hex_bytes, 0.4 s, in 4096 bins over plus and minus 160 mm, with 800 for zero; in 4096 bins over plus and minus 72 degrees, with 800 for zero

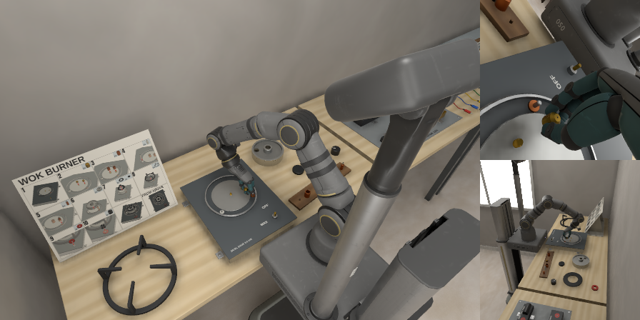R 12 857 710, 0 100 -1, 74 -1 -67, 6, tips 13 31 104, 21 50 105, 6 48 105. Base. Camera 938, 0 71 71, 100 1 0

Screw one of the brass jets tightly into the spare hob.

7096BC7F87F87F56FAFFF800800800800800800800800800800800800
